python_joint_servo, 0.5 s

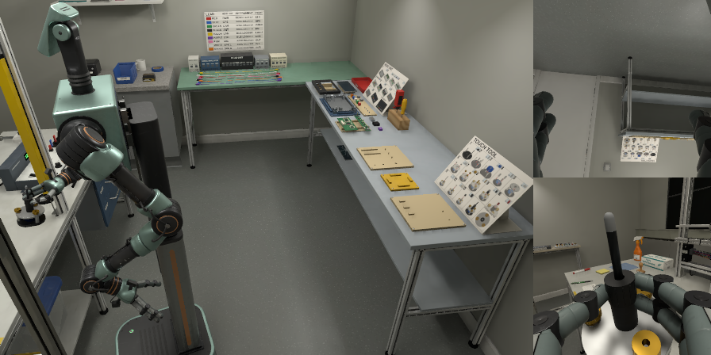R joints -37 30 104 -36 43 143, 369 -212 1075, 70 71 -1, 71 -70 1, 21, tips 0 -20 145, 12 18 146, -12 18 145. L joints -40 7 101 1 -110 84, -27 298 882, -76 10 -64, -14 -99 0, 126, tips 0 75 145, 12 -74 147, -12 -74 147. Torso joints 924. Base. Camera -66 1278 1964, -30 -79 -54, -93 36 -1
right.servo_j([-0.645, 0.532, 1.814, -0.624, 0.759, 2.496])
right.gripper.move(0.021)
right.move_thumb(0.000, -0.020, 0.145)
right.move_index(0.012, 0.018, 0.146)
right.move_middle(-0.012, 0.018, 0.145)
left.servo_j([-0.704, 0.128, 1.769, 0.024, -1.928, 1.466])
left.gripper.move(0.126)
left.move_thumb(0.000, 0.075, 0.145)
left.move_index(0.012, -0.074, 0.147)
left.move_middle(-0.012, -0.074, 0.147)
torso.move(0.924)
base.move(0.000, 0.000, 0.000)

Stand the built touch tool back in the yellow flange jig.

right.servo_j([-0.646, 0.531, 1.817, -0.623, 0.758, 2.494])
right.gripper.move(0.006)
right.move_thumb(0.000, 0.010, 0.131)
right.move_index(0.012, -0.009, 0.133)
right.move_middle(-0.012, -0.009, 0.133)
left.servo_j([-0.703, 0.130, 1.767, 0.026, -1.926, 1.466])
base.move(-0.086, -0.022, -0.272)
